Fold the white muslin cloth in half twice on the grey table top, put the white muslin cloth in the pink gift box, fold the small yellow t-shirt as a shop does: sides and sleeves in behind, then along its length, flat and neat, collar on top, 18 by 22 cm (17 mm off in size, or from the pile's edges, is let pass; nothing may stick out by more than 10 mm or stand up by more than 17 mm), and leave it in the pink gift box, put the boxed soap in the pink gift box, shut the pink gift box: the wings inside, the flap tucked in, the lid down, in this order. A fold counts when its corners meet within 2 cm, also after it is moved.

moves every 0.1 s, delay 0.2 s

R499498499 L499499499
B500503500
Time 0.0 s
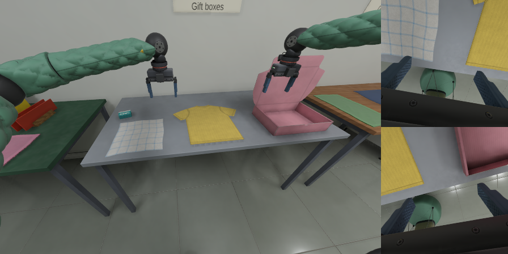C539 R609568408500600500600500508110e661488294 L465572401500600500600500508110e359534334

B500513500
B500525500
B500537500
B500548500
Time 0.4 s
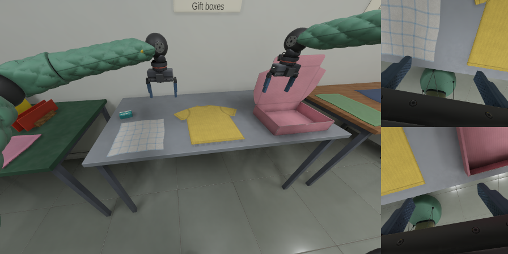C539 R608569409499600500600501508110e660488294 L464572401499600500600501508110e358534334

R497497498 L497498498 B500558500
B500564500
B500567501
B500565501
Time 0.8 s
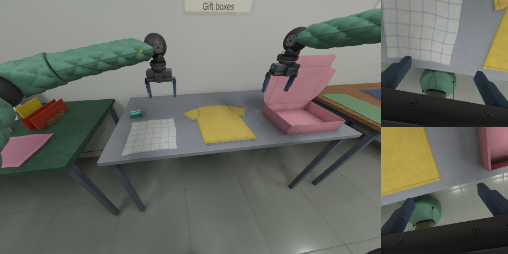C539 R608568408500600500600500508110e660487294 L464571401500600500600500508110e357534333

B500564501
B500560500
B500553501
B500544501
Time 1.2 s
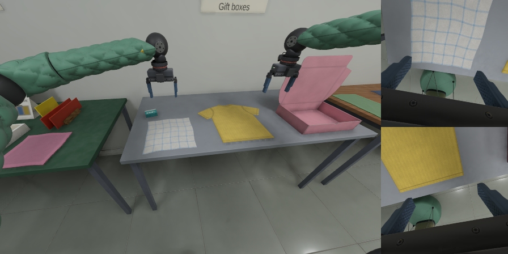C539 R609568409500600500600500508110e661488294 L465571401500600500600500508110e360534334

B500531501
B500519500
hold
hold
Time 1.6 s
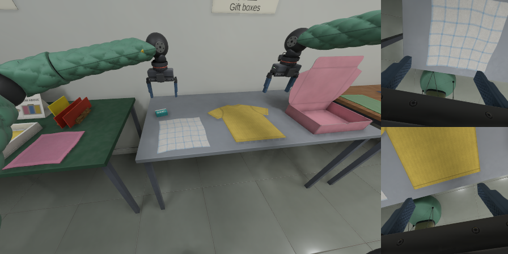C539 R610567409500600500600500508110e663488294 L466572401500600500600500508110e361534334

hold
hold
hold
hold
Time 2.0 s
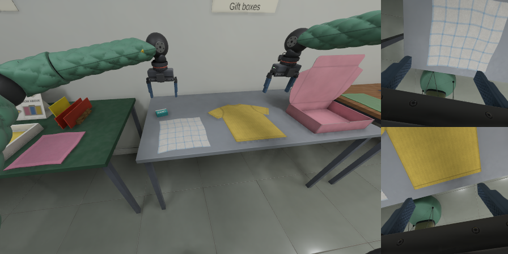C539 R609568409499600500600501508110e660488294 L465571401499600500600501508110e358534334

hold
hold
hold
hold
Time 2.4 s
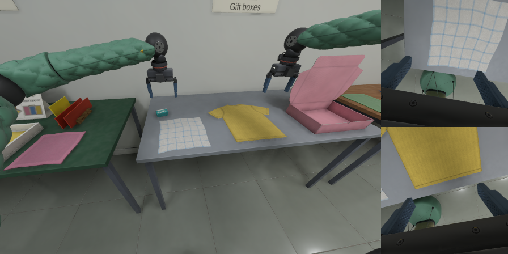C539 R609568409500600500600500508110e661488294 L465571401500600500600500508110e359534334

hold
hold
L501499498500499499500
L504500498499498498500
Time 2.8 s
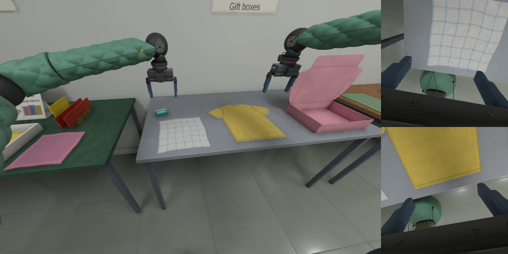C539 R609568408500600500600500508110e660488294 L465571401500600500600500508110e359534334

L507502498498497497500e506503505
L510503498498495496500e506503505
L513503498498494495500e508502506
L516503497497492493500e509505507
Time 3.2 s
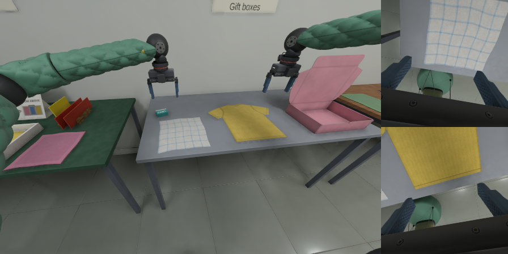C539 R609568409500600500600500508110e661488294 L468573400504600498599497513110e360534334

L519503497495491492500e510506508
L522504497494489491500e510506508
L524504497494488491500e510506508
L527504496493486490500e512505509
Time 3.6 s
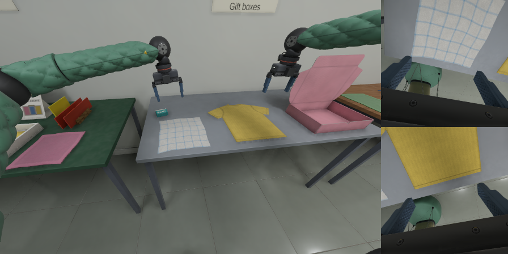C539 R609568408500600500600500508110e661488294 L475574400513599493597489524110e361534335

L530503496491485489500e512506509
L532502497490483489500e512507509
L533502497488482489500e514507510
L535500498486480488500e514508510
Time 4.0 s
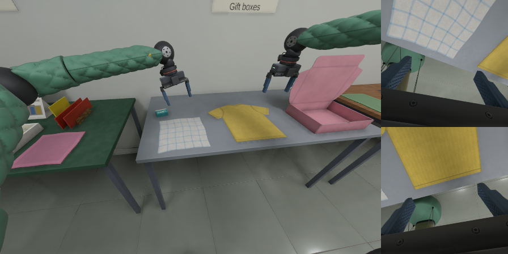C539 R609568408500600500600500508110e660488294 L489576399531594486585479548110e365535338

L537498499484478488500e514510510
L539496500482477488500e516509511
L539495502480476488500e517508511
L540494504478474488500e516508510
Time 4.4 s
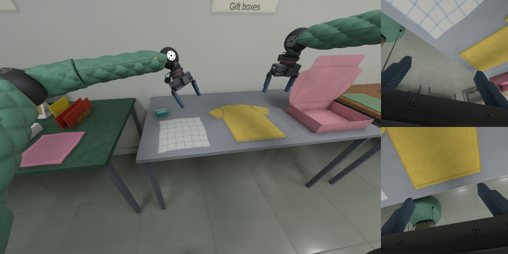C539 R609568408500600500600500508110e660488294 L504577399551583478562481576110e370537341

L540492506476474488500e518509511
L540490510474473488500e518511511
L539490513471472488500e519510511
L537490517469471488500e519512511
